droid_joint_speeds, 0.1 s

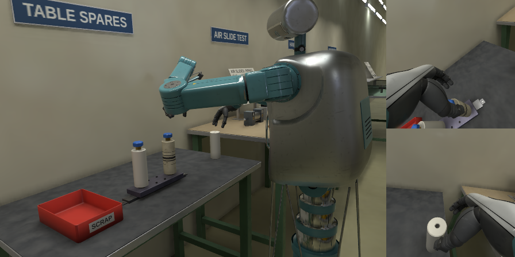R joints 51 50 -42 108 -144 72 -98, 587 -258 187, 22 39 -90, 87 -49 0, 80, tips 15 -1 124, 21 94 125, 4 94 125. L joints 89 29 -65 98 58 -93 64, 563 106 295, -10 -10 -99, -99 -3 10, 56, tips 15 -11 125, 21 -83 125, 4 -83 125. Torso joints 291. Camera -267 1068 472, 60 -77 -19, -79 -61 -5

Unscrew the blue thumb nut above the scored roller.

[0.01, 0.00, 0.01, 0.00, 0.01, 0.01, 0.00, 0.17, 0.000, 0.000, 0.000, 0.000, 0.000, 0.000, 0.000, 0.000, 0.000, 0.19, -0.05, -0.14, -0.02, -0.27, -0.52, 0.66, 0.41, 0.000, 0.000, 0.000, 0.000, 0.000, 0.000, 0.000, 0.000, 0.000, -0.006]
